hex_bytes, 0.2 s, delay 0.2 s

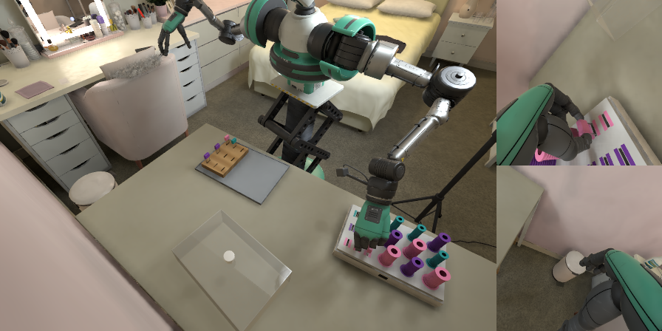R -316 413 1092, 0 100 0, -78 0 -63, 96, tips 15 -12 123, 21 106 124, 4 106 125, -13 107 122, -28 104 102. L 305 645 307, 16 98 -11, 51 1 86, 11, tips 15 -28 124, 15 -63 125, 6 -45 63, -10 -43 56, -22 -42 51. Base. Camera 719, -1 73 69, 100 2 0

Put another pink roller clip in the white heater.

8008008008008008000008008008008008008008008008008008008008008008007F780A73C800800800D557FE81D8037FF7E37FF800800800800800800800800800800800800
